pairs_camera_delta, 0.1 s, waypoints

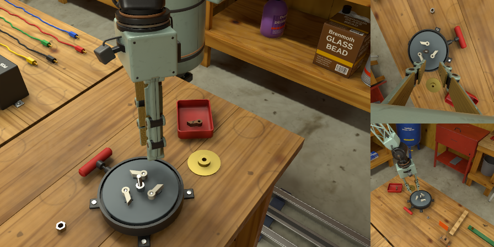R -69 36 726, 0 84 54, -35 -50 79, 44. Camera 660, -1 -71 -70

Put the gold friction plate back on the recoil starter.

position x=+29 y=-2 z=+20 rotation rx=-9.9 ry=-19.1 rz=-11.6
